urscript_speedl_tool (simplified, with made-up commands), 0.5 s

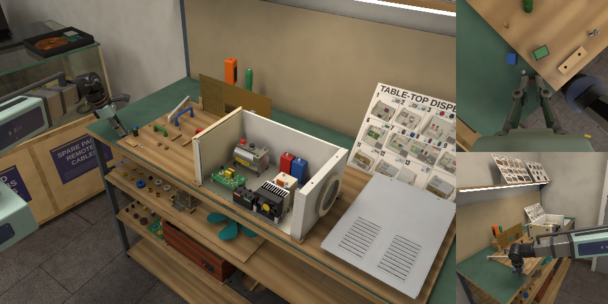R -438 801 1221, 34 94 5, 13 0 -99, 11. Base. Camera 829, -1 60 80, 100 2 0

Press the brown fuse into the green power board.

speedl(in_tool([0.115, 0.063, -0.115, 0.11, 0.00, -0.33]), a=5)
rq_move(255)
set_base([0.000, 0.000, 0.000])
